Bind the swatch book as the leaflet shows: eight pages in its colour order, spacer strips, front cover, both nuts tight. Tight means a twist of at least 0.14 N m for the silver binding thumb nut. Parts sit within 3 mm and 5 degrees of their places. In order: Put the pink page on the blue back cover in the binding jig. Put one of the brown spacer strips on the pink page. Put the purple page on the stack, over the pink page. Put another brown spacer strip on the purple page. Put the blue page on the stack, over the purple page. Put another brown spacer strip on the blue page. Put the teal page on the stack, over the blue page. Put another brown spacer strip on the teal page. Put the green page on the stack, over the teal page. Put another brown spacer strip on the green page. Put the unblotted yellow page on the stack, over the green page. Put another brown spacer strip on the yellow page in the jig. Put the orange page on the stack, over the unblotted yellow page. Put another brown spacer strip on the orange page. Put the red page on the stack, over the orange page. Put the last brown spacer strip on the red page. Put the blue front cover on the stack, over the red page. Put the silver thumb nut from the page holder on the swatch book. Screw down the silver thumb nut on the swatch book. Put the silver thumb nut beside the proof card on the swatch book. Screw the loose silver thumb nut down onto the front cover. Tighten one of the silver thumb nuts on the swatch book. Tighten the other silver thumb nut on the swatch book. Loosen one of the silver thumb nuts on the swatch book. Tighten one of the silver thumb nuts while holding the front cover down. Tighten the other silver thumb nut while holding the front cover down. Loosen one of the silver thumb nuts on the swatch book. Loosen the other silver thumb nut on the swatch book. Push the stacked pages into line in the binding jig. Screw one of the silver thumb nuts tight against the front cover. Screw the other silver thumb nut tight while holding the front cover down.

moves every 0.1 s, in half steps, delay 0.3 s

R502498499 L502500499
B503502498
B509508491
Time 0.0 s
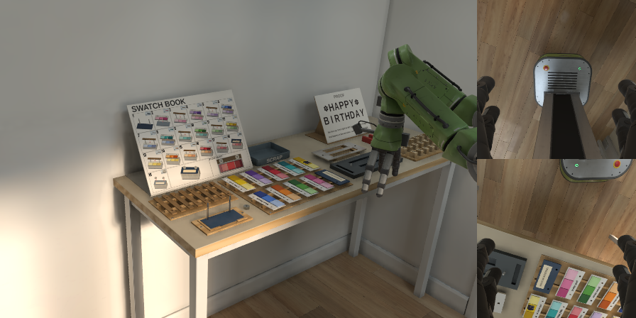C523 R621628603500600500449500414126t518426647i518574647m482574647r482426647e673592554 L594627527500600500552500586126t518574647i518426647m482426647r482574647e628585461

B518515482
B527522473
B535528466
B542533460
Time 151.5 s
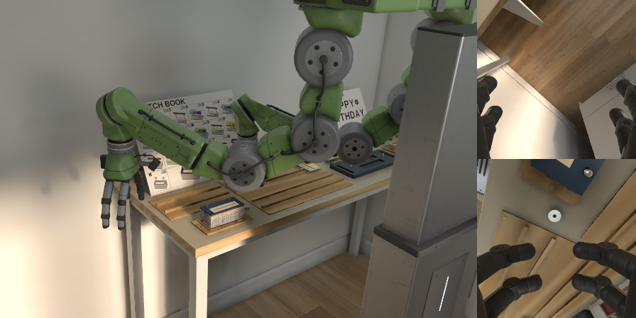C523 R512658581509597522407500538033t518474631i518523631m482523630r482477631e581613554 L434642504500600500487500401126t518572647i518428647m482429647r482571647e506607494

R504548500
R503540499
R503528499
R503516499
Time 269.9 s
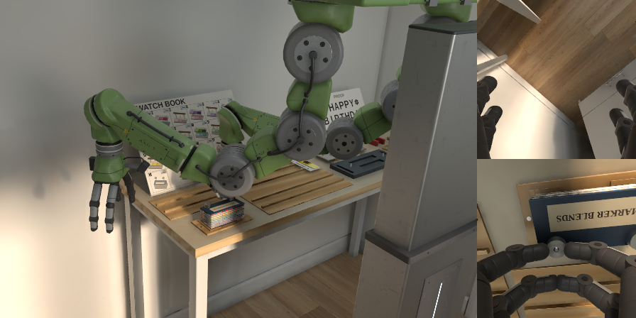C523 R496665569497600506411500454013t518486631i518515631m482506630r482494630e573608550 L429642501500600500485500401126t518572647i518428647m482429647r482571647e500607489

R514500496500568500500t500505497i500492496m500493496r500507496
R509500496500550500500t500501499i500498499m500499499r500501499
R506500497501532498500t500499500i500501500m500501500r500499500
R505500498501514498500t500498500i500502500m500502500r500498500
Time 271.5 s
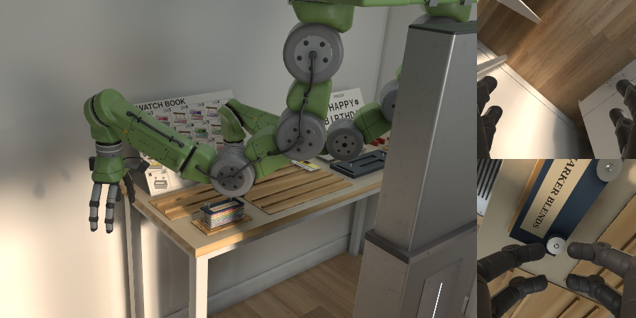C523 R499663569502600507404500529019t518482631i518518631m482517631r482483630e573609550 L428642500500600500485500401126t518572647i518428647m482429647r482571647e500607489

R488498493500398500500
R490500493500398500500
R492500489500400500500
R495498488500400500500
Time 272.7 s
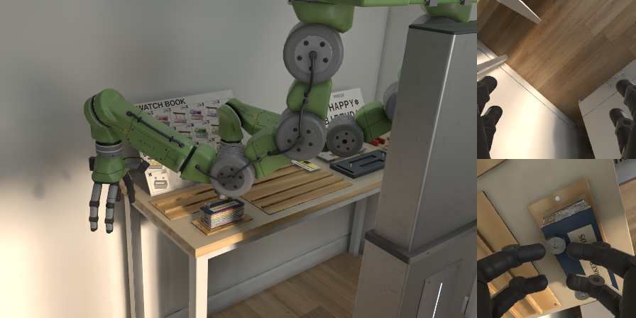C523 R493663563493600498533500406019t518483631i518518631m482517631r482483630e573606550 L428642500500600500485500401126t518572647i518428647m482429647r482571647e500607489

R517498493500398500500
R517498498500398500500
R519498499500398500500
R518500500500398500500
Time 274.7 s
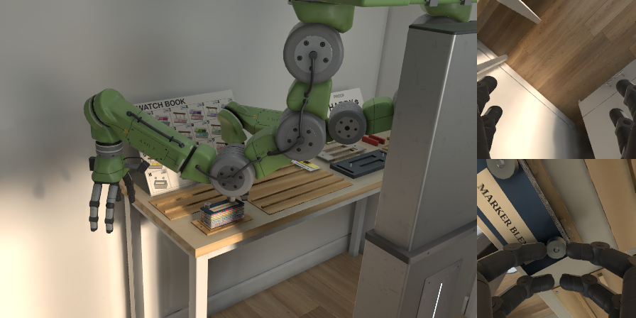C523 R503665566507600501483500599017t519484631i518517630m482510631r482491631e574597550 L428642500500600500485500401126t518572647i518428647m482429647r482571647e500607489

R503498495502528501500t500510495i500487494m500489492r500512492
R502498492499546502500
R500498491499562502500i500487494m500489494
R499500488500580500500t500508496m500489494
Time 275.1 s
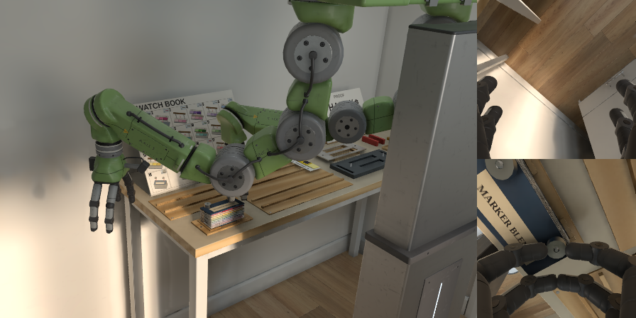C523 R503665565507600501487500599014t519485630i518516630m482507630r482494630e574597549 L428642500500600500485500401126t518572647i518428647m482429647r482571647e500607489

R498500486500594500500
R496500486500600500500i500487493
R493500487500602500500
R491500491500602500500
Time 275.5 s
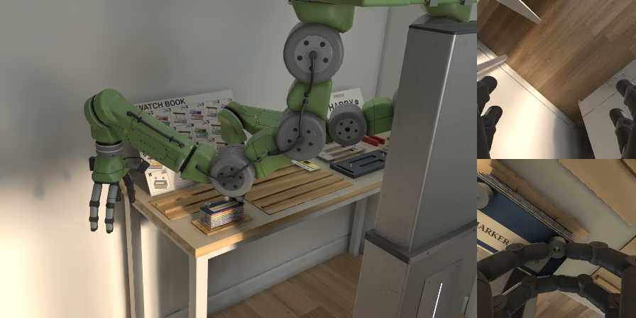C523 R502665563507600498532500595013t519486631i518515630m482506629r482495629e574599549 L429642500500600500485500401126t518572647i518428647m482429647r482571647e500607489

R490500493500602500500
R488500496499602502500
R488500498499602502500
R488500501500602500500
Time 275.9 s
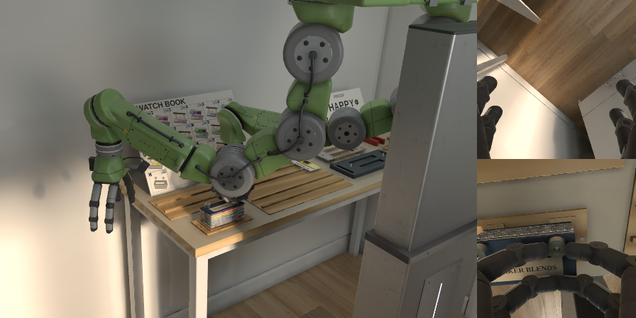C523 R500665561504600494589500546013t519486631i518515630m482506629r482495630e574601549 L428642500500600500485500401126t518572647i518428647m482429647r482571647e500607489

R489500503500602500500
R490500506500602500500
R493500510500602500500
R494500511500602500500
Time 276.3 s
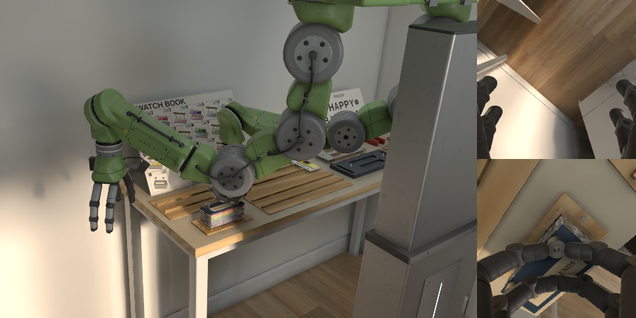C523 R496665561498600493596500472013t519486631i518515630m482506629r482495630e574604549 L428642501500600500485500401126t518572647i518428647m482429647r482571647e500607489

R496500512500602500500
R500500513499602502500
R502500513499602502500
R505500512500602500500
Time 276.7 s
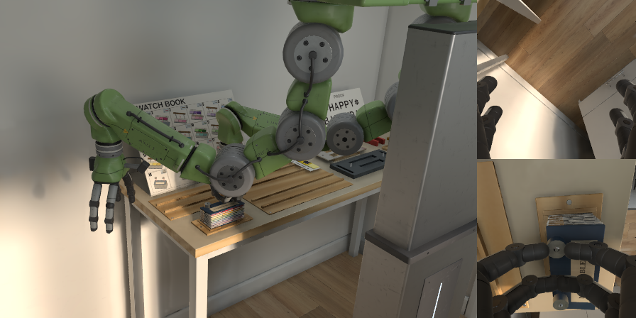C523 R494665563495600497550500413013t519486631i518515630m482506629r482495630e573605550 L428642501500600500485500401126t518572647i518428647m482429647r482571647e500607489

R507500513500602500500
R511500510500602500500
R513500509500602500500
R514500507500602500500
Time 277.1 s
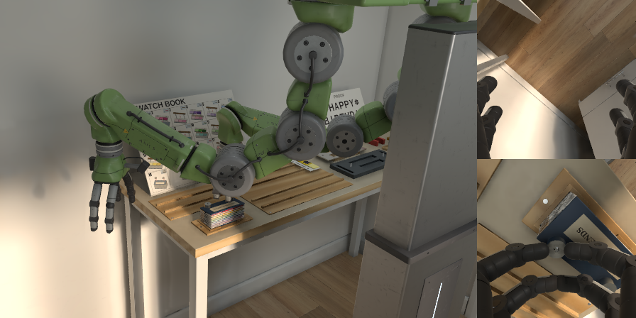C523 R493665566493600501475500403013t519486631i518515630m482506629r482495630e573607550 L428642501500600500485500401126t518572647i518428647m482429647r482571647e500607489

R517500507500602500500
R517500502500602500500
R518500500500600500500
R517500498501588498500
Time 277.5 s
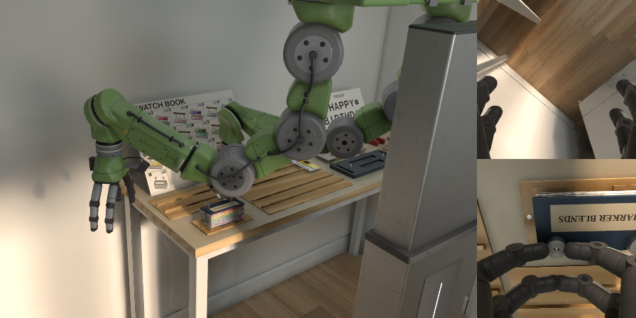C523 R495665569496600505415500448013t519486631i518515630m482506629r482495630e573608550 L428642501500600500485500401126t518572647i518428647m482429647r482571647e500607489

R514500496501574498500t500507497i500489495m500491496r500509495
R511500497502556501500t500503499i500496498m500496498r500504498
R509500496502540501500t500499500i500501500m500501500r500499500
R506500497500522500500
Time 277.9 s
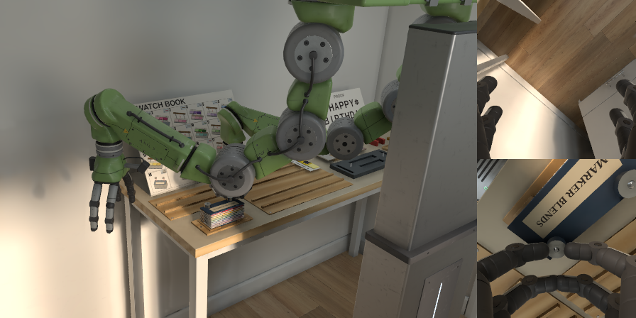C523 R499665570501600506402500517013t519486631i518515630m482506629r482495630e573608550 L429642500500600500485500401126t518572647i518428647m482429647r482571647e500607489

Rt500498500i500502500m500502500r500498500
Rt500497500i500502500m500502500
Rt500495500i500504500m500505500r500495500
Rt500497500i500504500m500508500r500491500
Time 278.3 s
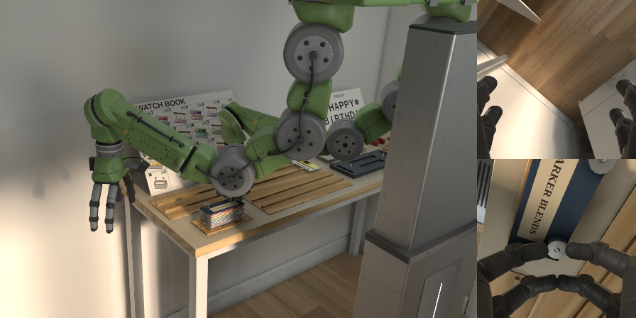C523 R500665569503600506412500547016t519485631i518517630m482507630r482493630e574609550 L428642500500600500485500401126t518572647i518428647m482429647r482571647e500607489

Rt500500499i500502500
R502494501500494500500i500499500m500505500r500494500
R499486502500480500500t500502500i500497500m500503501
R496484503500464500500i500497500
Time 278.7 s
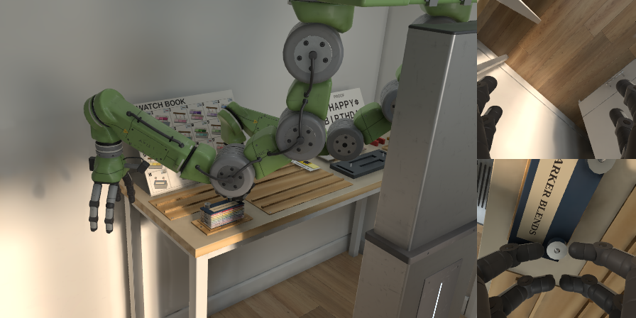C523 R500666569503600506412500548023t519481631i518520630m482512630r482489630e574609550 L428642500500600500485500401126t518572647i518428647m482429647r482571647e500607489

R495490502500448500500
R493496501500430500500
R489498499500412500500i500499500
R488500498500402500500
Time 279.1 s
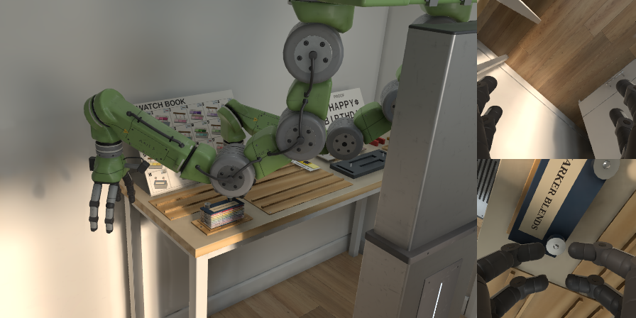C523 R499664569503600507406500534020t519482631i518519630m482517630r482483630e573608550 L428642500500600500485500401126t518572647i518428647m482429647r482571647e500607489

R487498495500400500500
R489498492500400500500
R490498488499398502500
R493498487499398502500
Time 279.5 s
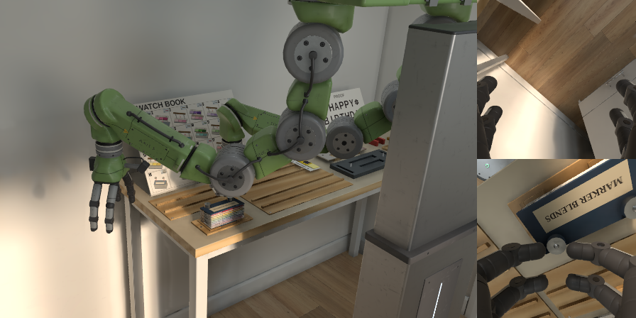C523 R497663569499600507404500473019t519483631i518517630m482517631r482483630e573608550 L428642500500600500485500401126t518572647i518428647m482429647r482571647e500607489

R498498487500398500500
R498498486500398500500
R499498484500398500500
R504500484500400500500
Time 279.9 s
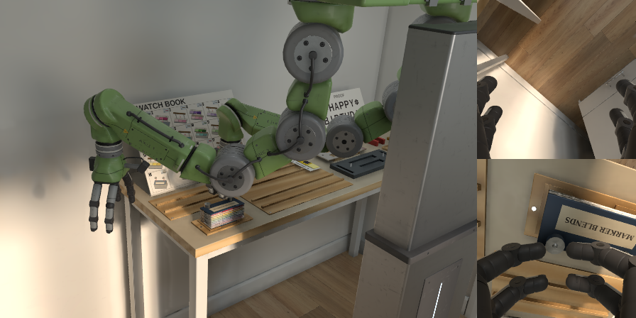C523 R494663567494600503450500414018t519483631i518517630m482517631r482483630e573607550 L428642500500600500485500401126t518572647i518428647m482429647r482571647e500607489

R507498486499400502500
R510498485499398502500
R514498487500398500500
R515498490500398500500
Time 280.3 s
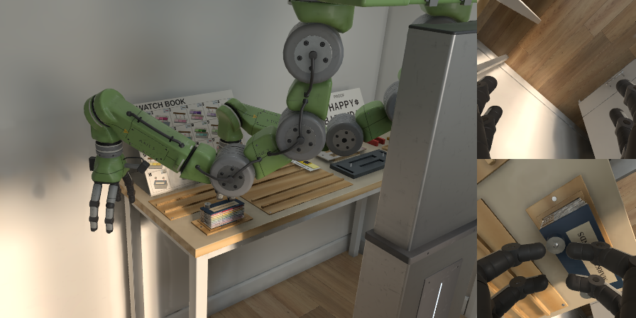C523 R493663564494600499524500403018t519483631i518517630m482517631r482483630e573606550 L428642500500600500485500401126t518572647i518428647m482429647r482571647e500607489

R515500492500398500500
R516500495500400500500
R517498498500400500500
R518498500500398500500
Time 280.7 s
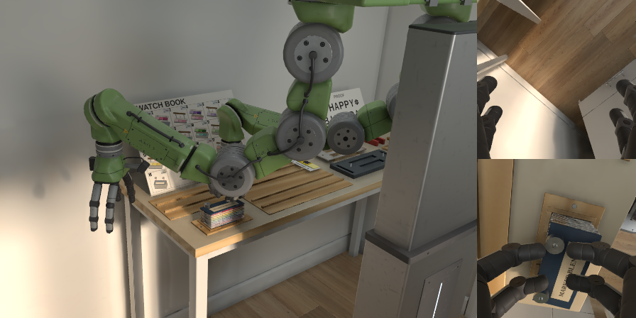C523 R495663561496600494585500447018t519483631i518517630m482517631r482483630e574604549 L428642500500600500485500401126t518572647i518428647m482429647r482571647e500607489

R519498503500398500500
R518498505500398500500
R515498510500398500500
R512502511500398500500
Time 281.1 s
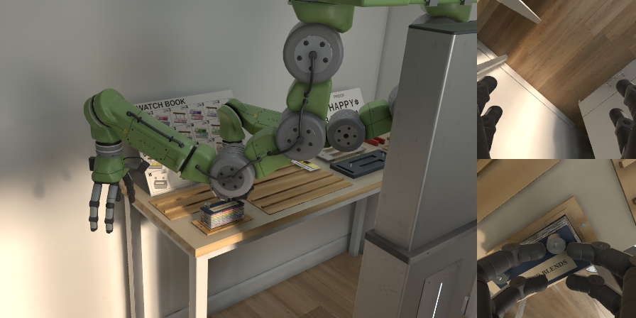C523 R499663560502600493598500520018t519483631i518517630m482517631r482483630e574602549 L428642500500600500485500401126t518572647i518428647m482429647r482571647e500607489

R511508513500398500500
R509510514500406500500
R505508512500420500500
R503504508500434500500t500505500i500495500m500495500r500505500
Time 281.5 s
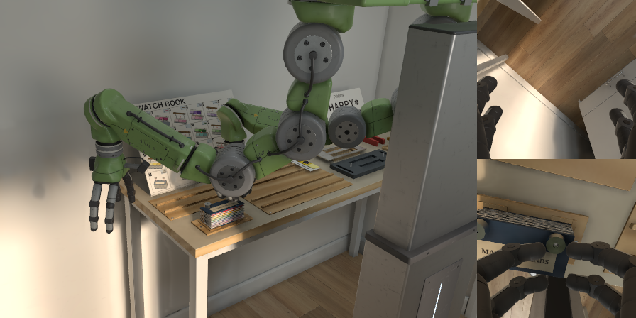C523 R502663562506600496556500583018t519483631i518517630m482517631r482483630e574600549 L428642500500600500485500401126t518572647i518428647m482429647r482571647e500607489

R503502506500452500500
R503500504500470500500t499500500i500501500m500495500
R504500502500486500500t500499499m500495499r500505500
Ri500501499m500495500r500505500
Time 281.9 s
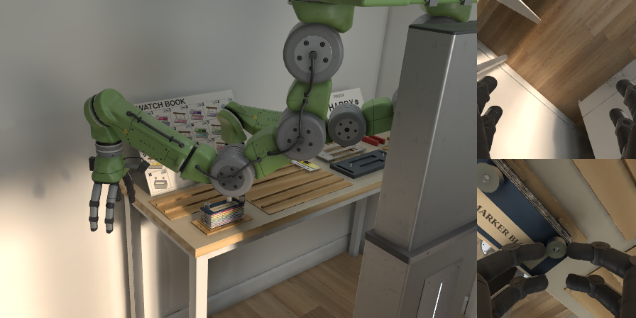C523 R503665565507600500497500600017t519483631i518517630m482516631r482484630e574598549 L428642500500600500485500401126t518572647i518428647m482429647r482571647e500607489

Rm500495500e500480500
Rm500495500r500505500e500480500
Rt500501500m500498500r500502500
Rt500504498i500495498m500497497r500503497
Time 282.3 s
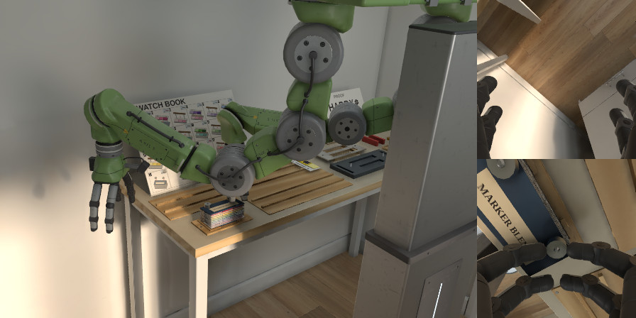C523 R503666566507600501483500599018t519484631i518518631m482510630r482490630e574598550 L428642500500600500485500401126t518572647i518428647m482429647r482571647e500607489

Rt500507497i500491496m500492495r500507495
R503498499500506500500t500509496i500487494m500489493r500510493
R502498496500520500500m500490494
R501498494500540500500t500509496i500488494m500489494r500511494
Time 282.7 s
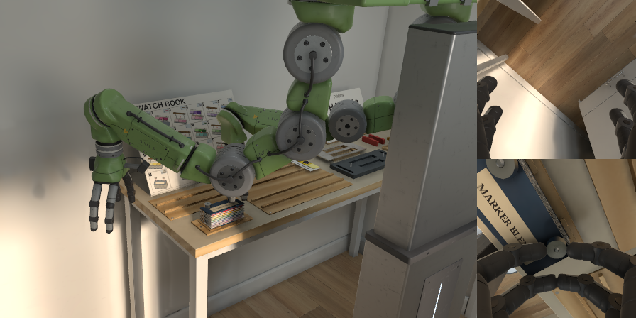C523 R503666566507600501483500599017t519484630i518517630m482507631r482493630e574596549 L428642500500600500485500401126t518572647i518428647m482429647r482571647e500607489

R502498492501558503500
R499498488501574503500i500487494
R498500486500590500500
R496500486500602500500
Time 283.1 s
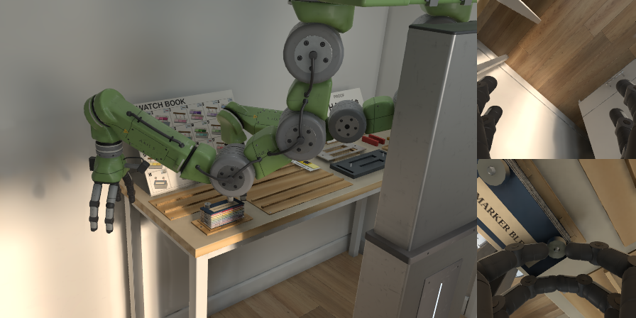C523 R503666565508600500499500600014t519486630i518516630m482505629r482494629e573597550 L428642500500600500485500401126t518572647i518428647m482429647r482571647e500607489

R493500487500606500500
R490500488500608500500
R489500492500608500500
R489500494499606502500
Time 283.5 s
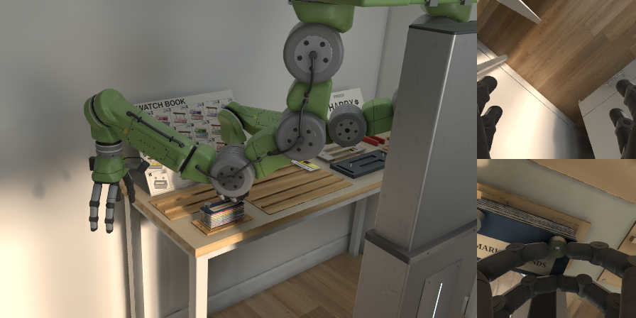C523 R501665562506600496560500580014t519486631i518516630m482505629r482494629e574599549 L428642500500600500485500401126t518572647i518428647m482429647r482571647e500607489

R488500498499606502500
R488500501500608500500
R488500505500608500500
R489500508500608500500
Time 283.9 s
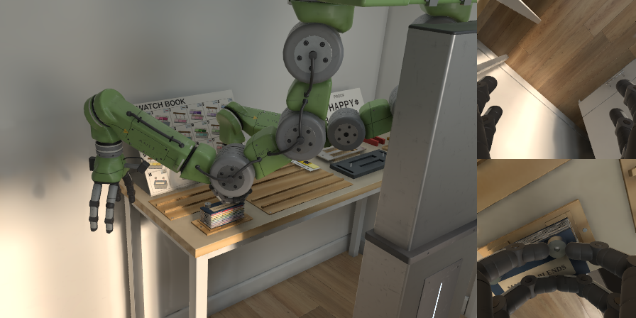C523 R498666560501600493599500512014t519486631i518516630m482505629r482494629e574602549 L428642501500600500485500401126t518572647i518428647m482429647r482571647e500607489

R493500510500606500500
R494500511499606502500
R498500512499608502500
R500500513500608500500
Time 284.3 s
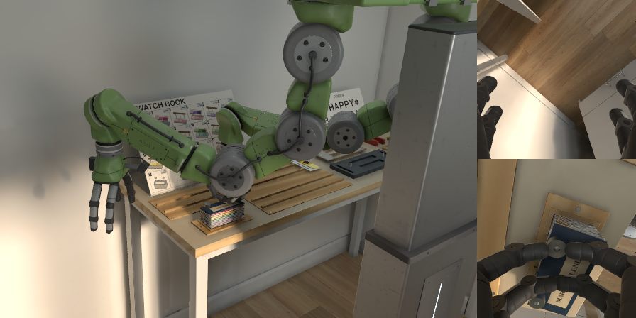C523 R495666562496600495577500436014t519486631i518516630m482505629r482494629e573604549 L428642501500600500485500401126t518572647i518428647m482429647r482571647e500607489

R502500513500608500500
R505500512500600500500
R508500511500586500500
R508500506500570500500t500505498i500493497m500494497r500506497
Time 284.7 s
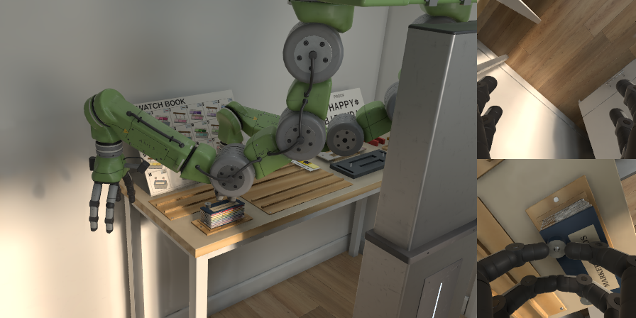C523 R493666565493600499508500400014t519486631i518516630m482505629r482494629e573606550 L428642501500600500485500401126t518572647i518428647m482429647r482571647e500607489

R507500504500552500500t500501500i500499500m500499500r500501500
R506500501500532500500t500499500i500501500m500501500r500499500
R505500498502514501500t500498500i500502500m500501500r500499500
R504500497t500498499i500502499m500502499r500498499
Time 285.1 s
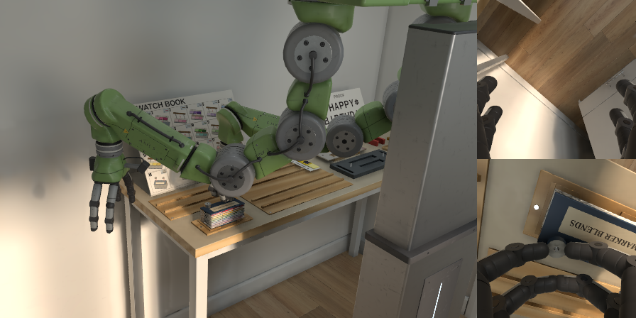C523 R494666568494600504445500416014t519486631i518515631m482505630r482494629e573607550 L428642501500600500485500401126t518572647i518428647m482429647r482571647e500607489

R503500499500500500500t500498499i500503499m500502499r500498499
Rt500497500i500504500m500508500r500492500
Rt500497500i500501501m500509501r500492501
R503498499t499500500i500498500m500507501r500494501
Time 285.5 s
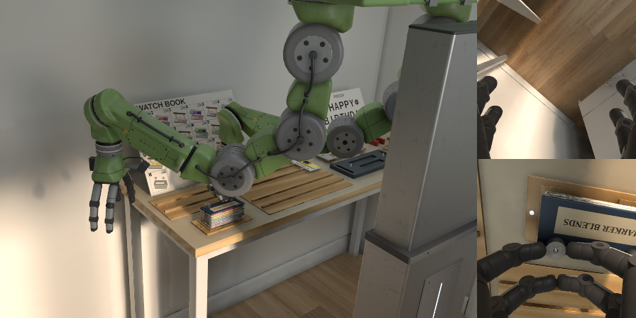C523 R494666568495600505434500425018t519483631i518517631m482507630r482492630e574607549 L428642500500600500485500401126t518572647i518428647m482429647r482571647e500607489

Rt499500500i500499500m500506501r500495501 L507498504501506503500
Rt500501500 L512500507502516505500
L520502513502530510500
L527504521504542514500
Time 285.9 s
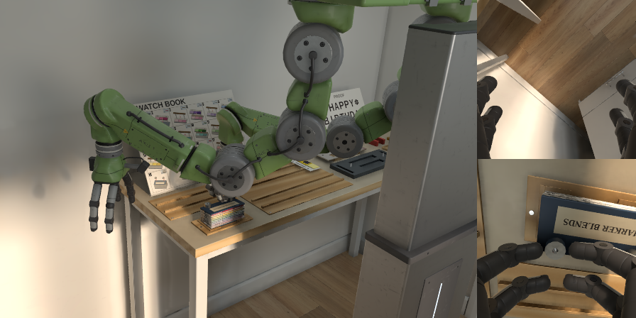C523 R494666568495600505434500425023t519480631i518519631m482515630r482485630e573607550 L428642500500600500485500401126t518572647i518428647m482429647r482571647e500607489

Rr500499500 L533504527507552517500
L539506529510562519500
L541506530513568518500
L541506530516568517500
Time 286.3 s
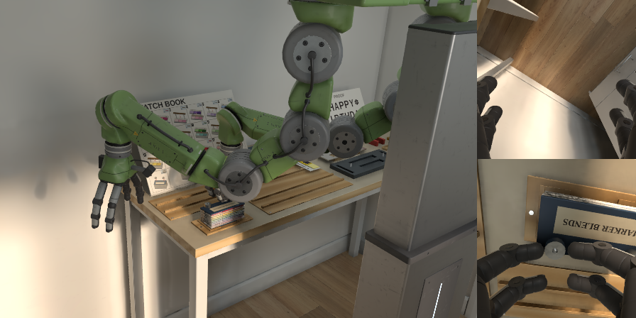C523 R494666568495600505434500425022t519481631i518519630m482518631r482482630e573607550 L432643504494600503465500406126t518572647i518428647m482429647r482571647e506611489

L540508532519568515500
L540508532521568511500
L538510531522568509500
L538510531523568508500
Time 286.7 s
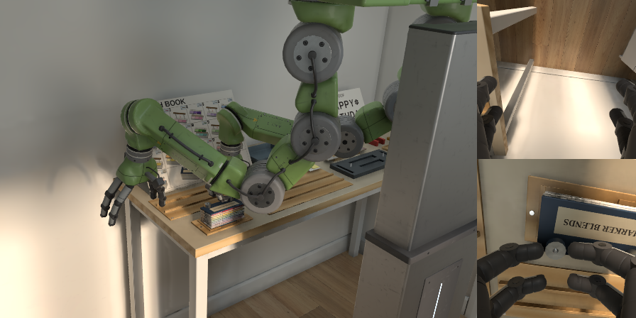C523 R494666568495600505434500425022t519481631i518519630m482519631r482481630e573607550 L440645511485597517425500434126t518572647i518428647m482429647r482571647e518617487

L536516530523570503500
L536522530524570501500
L535530532523568499500
L536536535523568494500
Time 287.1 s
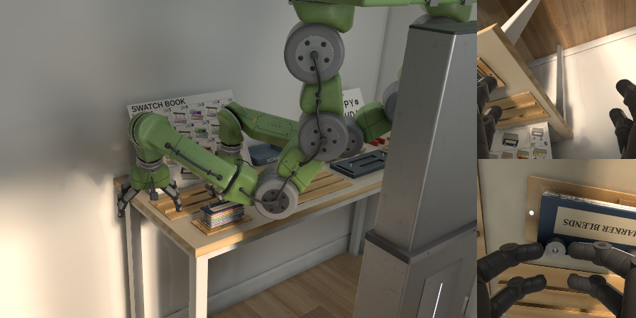C523 R494666568495600505434500425022t519481631i518519630m482519631r482481630e573607550 L448647519492592539402500481126t518572647i518428647m482429647r482571647e524618485

L536538535523568492500
L534538534521568491500
L530536529519562490500
L527530526515552490500
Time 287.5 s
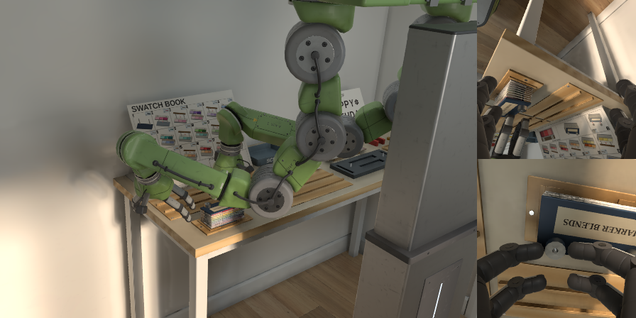C523 R494666568495600505434500425022t519481631i518519630m482519631r482481630e573607550 L456653526519583552406501533126t518572647i518428647m482429647r482571647e519617485

L522520518509538491500
L516514513505526494500
L510506507504514497500
hold
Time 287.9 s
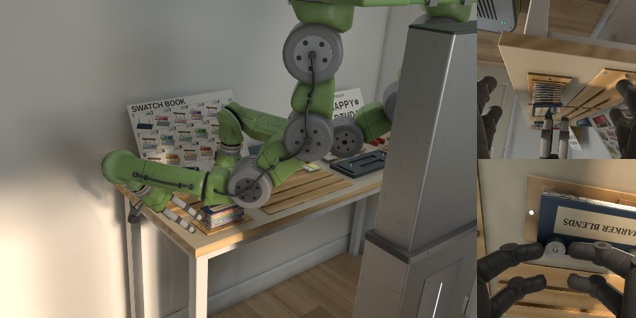C523 R494666568495600505434500425022t519481631i518519630m482519631r482481630e573607550 L463661533549573547430500572126t518572647i518428647m482429647r482571647e508613489

hold
hold
R501490498500486500500
R500482496500470500500
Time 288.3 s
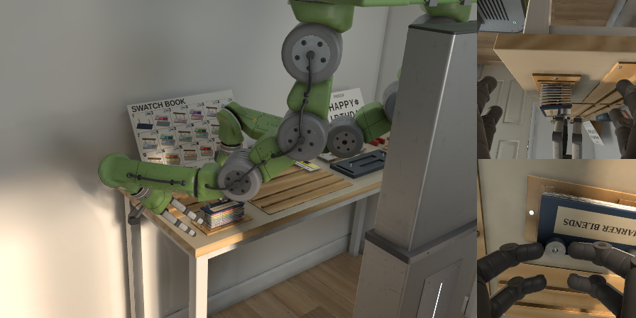C523 R494666568495600505434500425022t519481631i518519630m482519631r482481630e573607550 L465663535557570543440500580126t518572647i518428647m482429647r482571647e504611491

R497484492500454500500
R495490488500438500500
R491494482500422500500
R486496475498408499500
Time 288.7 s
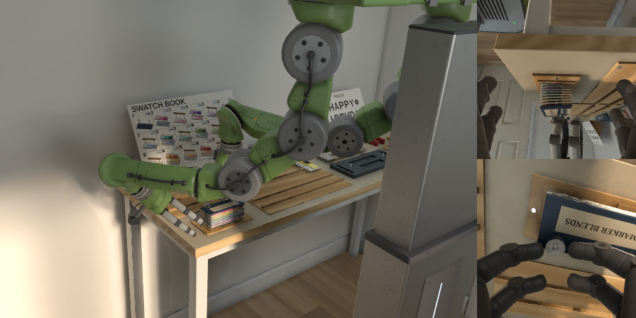C523 R494664568495600504442500418022t519481631i518519630m482519631r482481630e573607550 L465663535557570543440500580126t518572647i518428647m482429647r482571647e505611491

R482498470499402497500
R481498467501402498500
R480498465501400498500
R482500466502400496500
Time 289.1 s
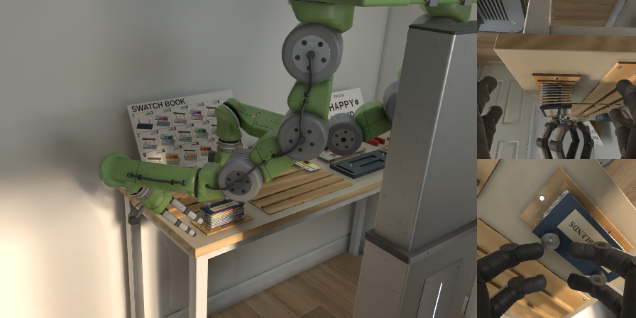C523 R492663564494600500496500400022t519481631i518519630m482519631r482481630e571605549 L465663535557570543440500580126t518572647i518428647m482429647r482571647e505611491

R482498466504402497500
R485498468503402499500
R488498471503400499500
R492498476503400499500
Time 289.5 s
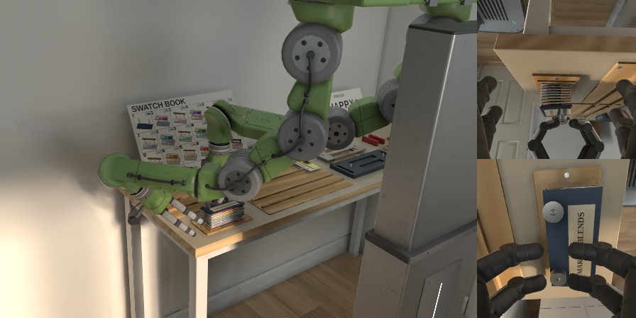C523 R487663556498600498565500424022t519481631i518519630m482519631r482481630e565600548 L465663535557570543440500580126t518572647i518428647m482429647r482571647e505611491

R497498485502402501500
R503498490502402501500
R508498497502400501500 L503498499
R512498504499402502500
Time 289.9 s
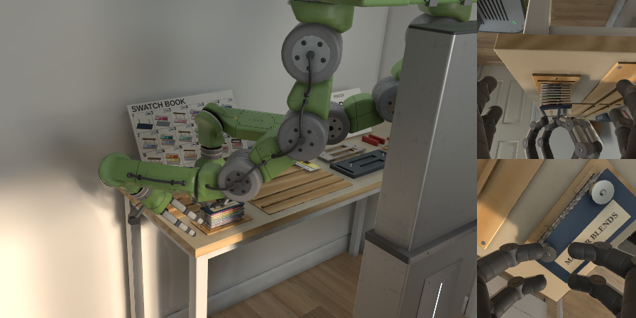C523 R484663550501600499599499489022t519481631i518519630m482519631r482481630e561596545 L465663535557570543440500580126t518572647i518428647m482429647r482571647e505611491

R512498507499416502500
R511500506500430500500
R508504506500446500500
R506508505500464500500
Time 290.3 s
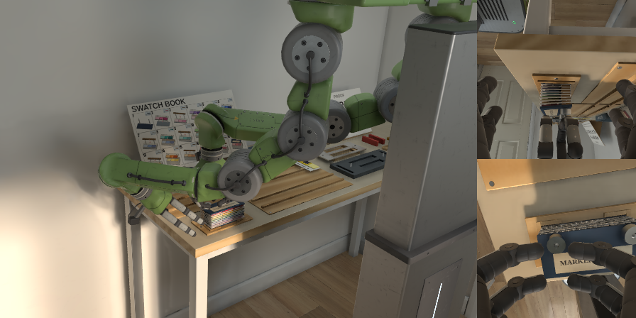C523 R485663549500600500581500559022t519481631i518519630m482519631r482481630e562595544 L465663535557570543440500580126t518572647i518428647m482429647r482571647e505611491

R505506503500482500500
R503502499500494500500
R503498499
hold
